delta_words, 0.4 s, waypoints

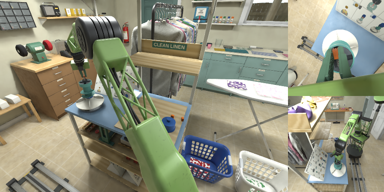R -446 416 902, -10 95 29, 94 0 34, 13. Base. Head -17 33. Camera 667, 0 55 84, 100 0 0

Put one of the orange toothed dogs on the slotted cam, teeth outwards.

R down 10 close 13 B500500500
